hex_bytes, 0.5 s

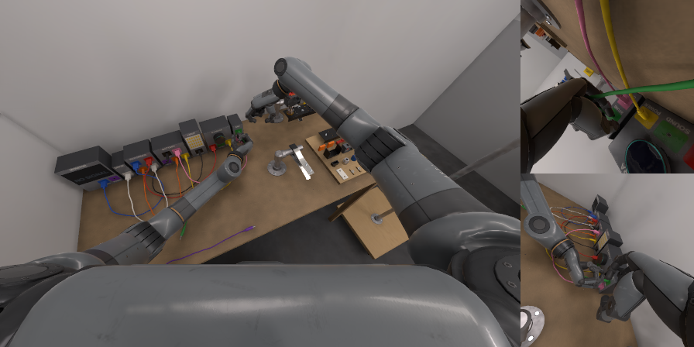R 1 484 548, -5 100 -2, -99 -5 12, 18, tips 17 22 108, 26 70 109, 6 43 75, -13 40 66. L -101 587 568, -38 -3 93, -88 -30 -37, 5, tips 20 -27 124, 24 -50 119, 6 -47 117, -12 -33 68. Base. Head 0 58. Camera 1485, 0 85 53, 100 0 0

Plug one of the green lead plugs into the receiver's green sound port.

800800800800800800CFE800800800800800800800800800800800800800800800800800800E458008008008057A28148007FA7DB800800800800800800800800
